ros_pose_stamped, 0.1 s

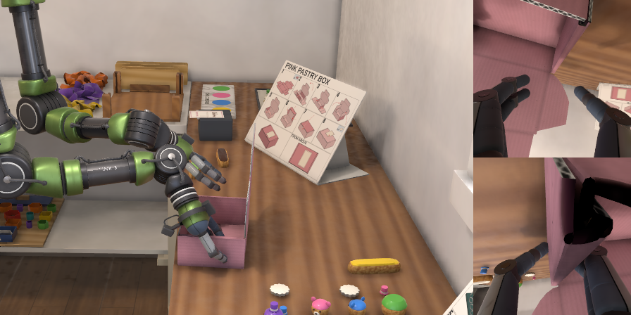R 585 -167 894, 54 7 -84, -3 100 7, 4, tips 0 -12 144, 12 10 146, -12 8 144. L 572 50 990, 80 -4 -60, -4 99 -12, 67, tips 0 43 146, 12 -41 147, -12 -41 146. Base. Camera 555 -1640 1690, 4 93 -36, 100 -3 3
right_pose: {position: {x: 0.5855, y: -0.1670, z: 0.8937}, orientation: {x: -0.002, y: 0.959, z: 0.038, w: 0.280}}
right_gripper: {position: 0.0039}
right_thumb: {thumb_x: 0.0000, thumb_y: -0.0118, thumb_z: 0.1444}
right_index: {index_x: 0.0115, index_y: 0.0100, index_z: 0.1457}
right_middle: {middle_x: -0.0115, middle_y: 0.0084, middle_z: 0.1437}
left_pose: {position: {x: 0.5715, y: 0.0500, z: 0.9899}, orientation: {x: -0.043, y: 0.893, z: -0.046, w: 0.445}}
left_gripper: {position: 0.0668}
left_thumb: {thumb_x: 0.0000, thumb_y: 0.0427, thumb_z: 0.1456}
left_index: {index_x: 0.0115, index_y: -0.0413, index_z: 0.1465}
left_middle: {middle_x: -0.0115, middle_y: -0.0412, middle_z: 0.1463}
base: {forward: 0.0000, left: 0.0000, turn_left: 0.000}

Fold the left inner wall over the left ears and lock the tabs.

right_pose: {position: {x: 0.5892, y: -0.1665, z: 0.8925}, orientation: {x: -0.015, y: 0.947, z: 0.041, w: 0.317}}
right_gripper: {position: 0.0000}
right_thumb: {thumb_x: 0.0000, thumb_y: 0.0012, thumb_z: 0.1389}
right_index: {index_x: 0.0115, index_y: 0.0051, index_z: 0.1443}
right_middle: {middle_x: -0.0115, middle_y: -0.0081, middle_z: 0.1363}
left_pose: {position: {x: 0.5772, y: 0.0454, z: 1.0115}, orientation: {x: -0.126, y: 0.877, z: -0.100, w: 0.452}}
left_gripper: {position: 0.0675}
left_thumb: {thumb_x: 0.0000, thumb_y: 0.0429, thumb_z: 0.1455}
left_index: {index_x: 0.0115, index_y: -0.0414, index_z: 0.1465}
left_middle: {middle_x: -0.0115, middle_y: -0.0415, middle_z: 0.1462}
base: {forward: 0.0001, left: -0.0001, turn_left: 0.000}
